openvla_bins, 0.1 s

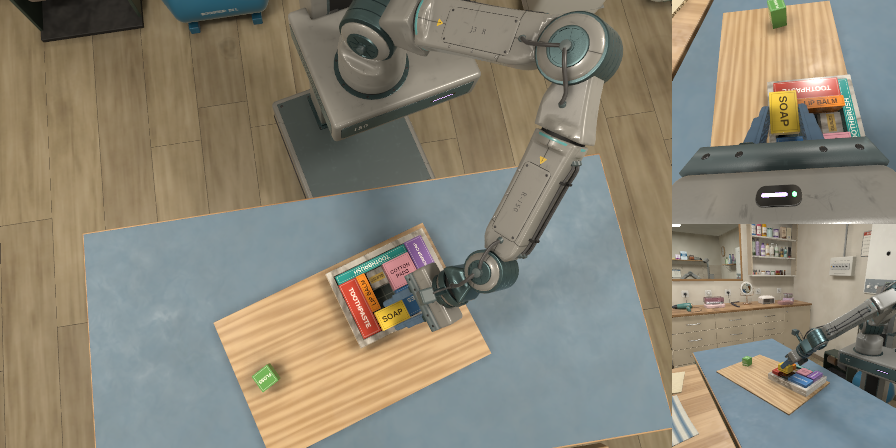R 117 173 986, -62 43 65, -43 -89 18, 38. Base. Camera 1105, -1 -20 -98

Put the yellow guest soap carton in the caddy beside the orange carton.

128 128 130 128 128 128 81 128 128 128
